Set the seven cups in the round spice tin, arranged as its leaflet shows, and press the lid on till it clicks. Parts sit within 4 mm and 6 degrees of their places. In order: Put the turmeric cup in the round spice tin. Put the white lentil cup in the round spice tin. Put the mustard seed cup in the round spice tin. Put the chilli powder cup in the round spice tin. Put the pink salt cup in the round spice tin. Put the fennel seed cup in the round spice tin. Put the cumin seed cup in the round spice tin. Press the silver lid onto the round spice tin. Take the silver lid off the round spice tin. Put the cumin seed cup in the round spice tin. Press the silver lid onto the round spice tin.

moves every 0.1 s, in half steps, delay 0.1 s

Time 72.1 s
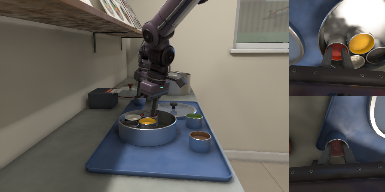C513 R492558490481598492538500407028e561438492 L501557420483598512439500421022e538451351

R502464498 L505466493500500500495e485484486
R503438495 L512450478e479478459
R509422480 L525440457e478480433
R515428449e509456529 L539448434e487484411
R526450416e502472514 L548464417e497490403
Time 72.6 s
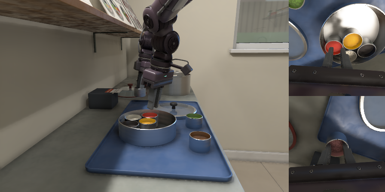C513 R493545487480598492538500407028e564430500 L504546414483598512439499421017e534447341

R530470402e496488501 L553476408e505490402
R527480400e490500492 L555482407e512488405
R529486398e485506484 L553486408e519486409
R531490399e482510479 L553490410e525484412
R531494399e477512472 L555492409e532480413
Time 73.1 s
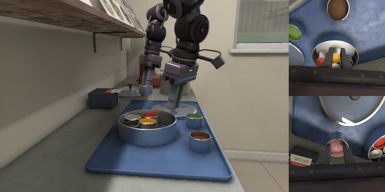C513 R500538460481598493538501407029e564426501 L518540389483598513439499421017e536444313

R529496398e474516466 L555494409e536478417
R529498398e473520460 L550498416e538478426
R531500397e472522454 L543502430e536480439
R531504399e471522448 L530506452
R528506402e472526442 L518508473
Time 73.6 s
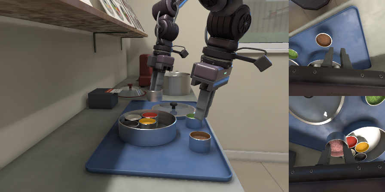C513 R507538432481598493538500407029e558431492 L531539367483598512439500421017e546438291

R525508410e476524443 L508504488
R524512425e481522448
R517512448
R511510472
R504504489
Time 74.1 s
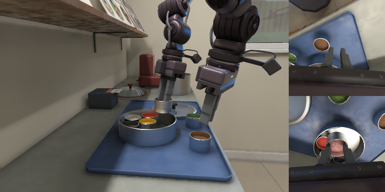C513 R512541411481598493538501407029e552437478 L532540365484598512439500421017e548437288

hold
hold
hold
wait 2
R503498504 L502500502
R503500506 L503500504
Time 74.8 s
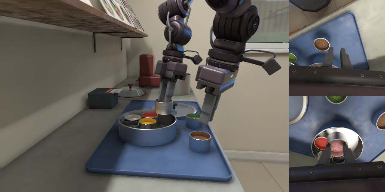C513 R512542411481598493538500407029e552437477 L532540365484598512439500421017e548437288

L503500504
hold
hold
R502508502
R502516502
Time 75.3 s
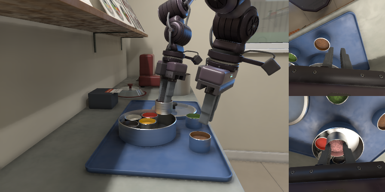C513 R512542411481598493538500407029e552438477 L532541365484598512439500421017e548437288

R504522501
R502524502
R502530502
R502534502
R502536502
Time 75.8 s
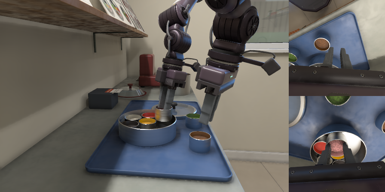C513 R513549411481598493538500407029e553441475 L532541365484598512439500421017e548437288

R502532502e499512484
R502524502e498506486
R500514500498500500497
R502506500
R502502502
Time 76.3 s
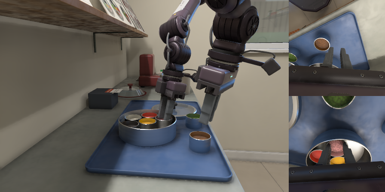C513 R512557411481598492538500407029e553444472 L532540365483598512439500421017e548437288

R502500502500500502509
R502498502500500502496
hold
hold
R502498502
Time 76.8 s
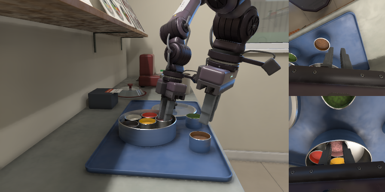C513 R513557411480598492538500407027e553444472 L532541365484598512439500421017e548437288

hold
hold
hold
hold
R502484502
R506466501500500500495
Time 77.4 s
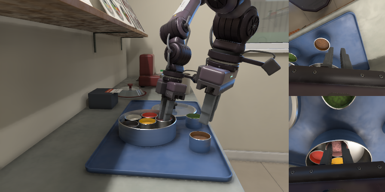C513 R513557412480598492538500407022e553444472 L532541365484598512439500421017e548437288

R521446506
R543436515
R571450524e515476552
R593472531e523484553
R597492530e528496546
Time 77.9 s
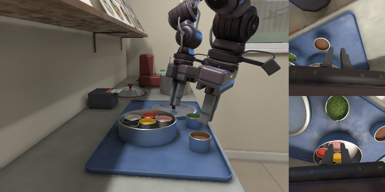C513 R527543416480598492538500407017e557438486 L532541365484598512439500421017e548437288

R583504524
R558512516
R532514511
R515508505
hold
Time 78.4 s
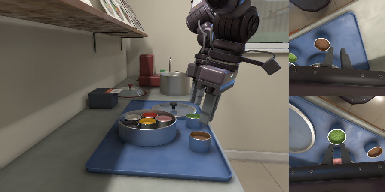C513 R540545420480598492538500407017e562439491 L532540365484598512439500421017e548437288

hold
hold
R500518500
R500538498
R500544498500500498500
R500542500e497516480
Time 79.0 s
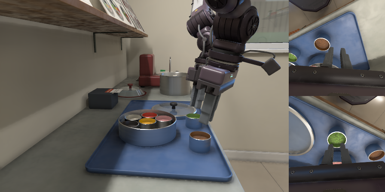C513 R540551419481598492538500407017e562443489 L532540365483598512439500421017e548437288

R502534500e495510485
R502524502500500502516
R502512500
hold
hold
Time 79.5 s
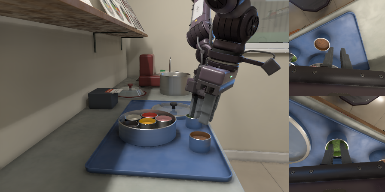C513 R540558419481598492538500407017e562445487 L532541365484598512439500421017e548437288

R502500502
hold
hold
R502486502
R502470502
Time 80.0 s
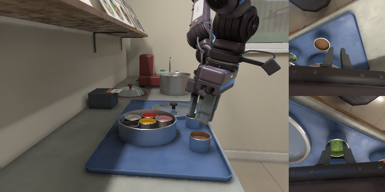C513 R540558419481598492538500407028e562445487 L532541365484598512439500421017e548437288

R500446500
R495426495e491470516
R470428481e477472494
R445444463e466482469
R430462449e461492450
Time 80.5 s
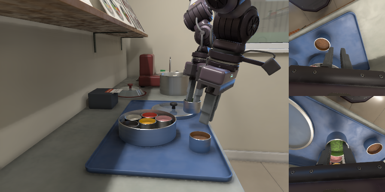C513 R535542417480598492538500407029e560439490 L532540366483598512439500421017e548437288

R422478447e461496440
R419486445
R422492447
R424498446
R424502448
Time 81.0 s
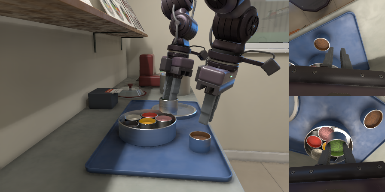C513 R513538402481598492538500407029e550438474 L532541365484598512439500421017e548437288

R431508453
R443512463e486500429
R463512476
R482508489
R496506499
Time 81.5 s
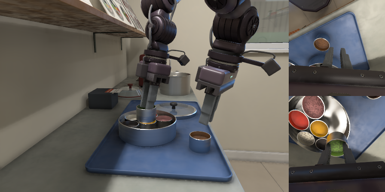C513 R497541391481598493538500407029e546439454 L532541365484598512439500421017e548437288

hold
hold
hold
hold
R502508500
R502516500
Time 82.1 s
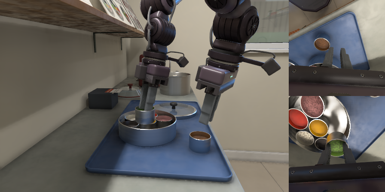C513 R497542391481598492538500407029e546439454 L532541365484598512439500421017e548437288

R502522502
R502524502
R504530501
R502534502
R502534502
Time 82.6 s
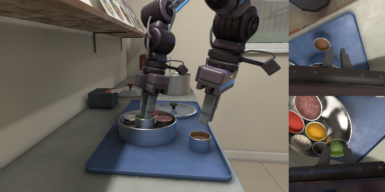C513 R497549391481598492538500407029e547443450 L532541365483598512439500421017e548437288

R504532501
R503524504
R502514502500500500497
R502506502
hold
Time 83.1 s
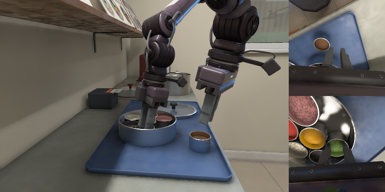C513 R497557391481598492538500407029e550447445 L532541365484598512439500421017e548437288

R502500502498500500509
hold
hold
R504496501500500500496
hold
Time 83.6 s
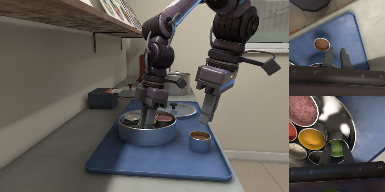C513 R497557391481598492538500407026e550447445 L532541365484598512439500421017e548437288

hold
hold
hold
R503498504
hold
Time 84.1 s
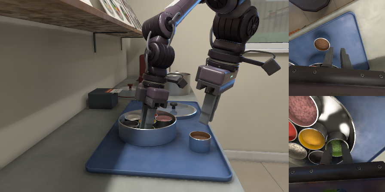C513 R497557391481598492538500407022e550447445 L532541365484598512439500421017e548437288

hold
hold
R502484502 L504500510
R505468505500500500524 L504502522
R512452524e483472544 L505504540
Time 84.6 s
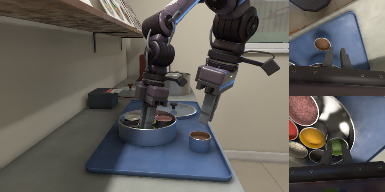C513 R497555391481598492538500407022e549447446 L532541366484598513439500421017e547438289

R520444547 L508508556500500500500
R531456574502500498500 L508512557
R542472590503500493500 L509514549
R545484596503500493500 L507514531
R545490594503500493500e520480578 L504512513
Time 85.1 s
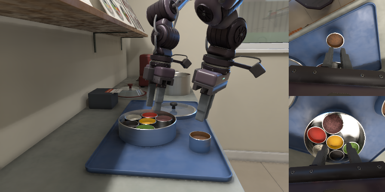C513 R504544408483598493538500407046e549440467 L534544379484598513439500421017e543444299

R547492595505500491500e523478573 L502508502
R545494596504500489500e526480567 L502502500
R545498598504500489500e529482564
R545500598504500489500e533482559
R545502596502500489500e536482557
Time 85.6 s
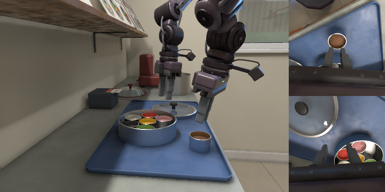C513 R517543435492600497538500407046e556434488 L534546380484598513439500421017e543446301

R545502594503500491500e537482552
R541506586505500493500e534486543
R535508573503500493500e528488532
R525508550503500495500e520494519
R513506528502500498500
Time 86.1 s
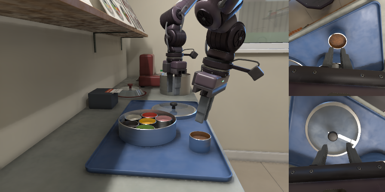C513 R527545458499600499538500407046e567429502 L534545380484598512439500421017e543446301

R508504511
hold
R502500500
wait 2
R502498498
R501498496
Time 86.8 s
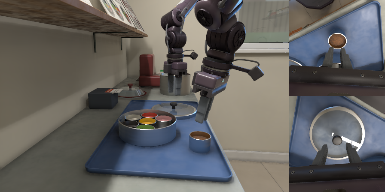C513 R529546460500600500538500407046e568429503 L534546380484598512439500421017e543445301

R501498496 L502498498
R501498496
hold
hold
hold
L502518498
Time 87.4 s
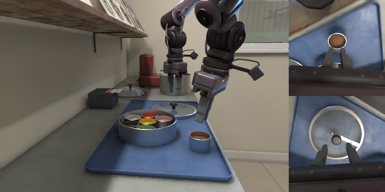C513 R528546460500600500538500407046e568429503 L534545380484598513439500421017e543445301

L502536498
L504544499e498512514
L502544500e499512516
L500534500e500512512
L504524497502500500516e501508508
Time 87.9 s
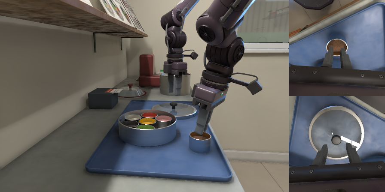C513 R528546460500600500538500407046e568430503 L534556380484598512439500421017e544449304

L502512498
L502504500
hold
hold
hold
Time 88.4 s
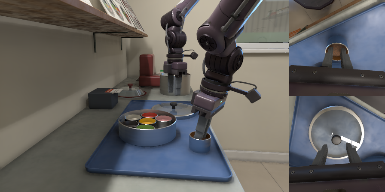C513 R528546460500600500538500407046e568430503 L534558380484598513439501421025e544449305

hold
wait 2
L502486498
L502468498
L500442500
L496424503
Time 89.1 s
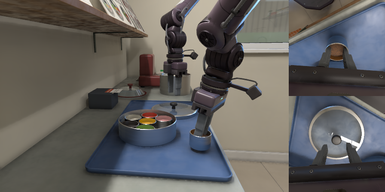C513 R528546460500600500538500407046e568430503 L534555380484598513439501421029e544448303

L475426519e479476508
L449440535
L430460551
L424482554
L432500550
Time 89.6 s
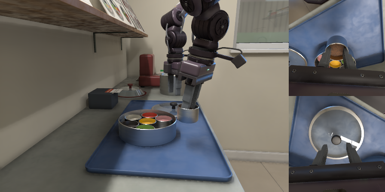C513 R528546460500600500538500407046e568429503 L524539387484598513439501421029e539443307

L444510540
L464514525
L482514511e490500526
L496508503
L500500498
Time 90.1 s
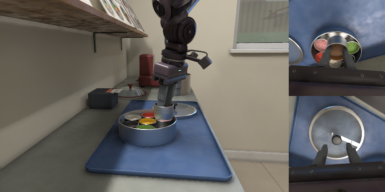C513 R528546460500600499538500407046e568429503 L511541397484598513439501421029e535445319

L502498498
hold
R502502500 L502500498
R502522500 L502508498
R502544500 L502518498
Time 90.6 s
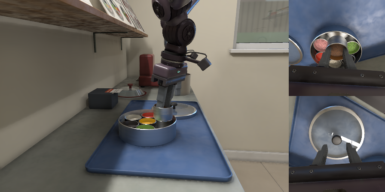C513 R528547460500600500538500407046e568430503 L510542397484598513439500421029e534445319

R504554499 L502524500
R502554498502500500500 L502526500
R502542498 L504530499
R502528500500500500460e491514481 L504534497
R502514500500500500460e492504489 L502536498
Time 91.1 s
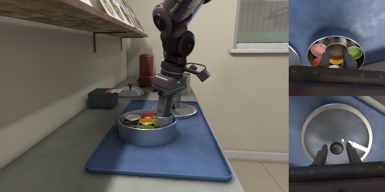C513 R528560460500600500538500407046e566437498 L510550397484598513439501421029e536447321

R502504498500500500460 L502534498
L502524498
R502498500500500502468 L502514498500500500497
hold
R502498500500500500500 L504502499
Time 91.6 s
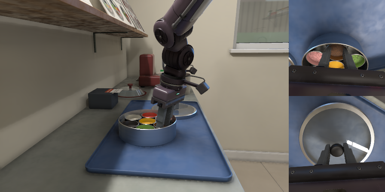C513 R528561460500600500538500407031e566438497 L510557397484598513439500421029e537451323

L502500500500500502492
R502498498 L502500500500500500496
L502498498500500500500
hold
hold
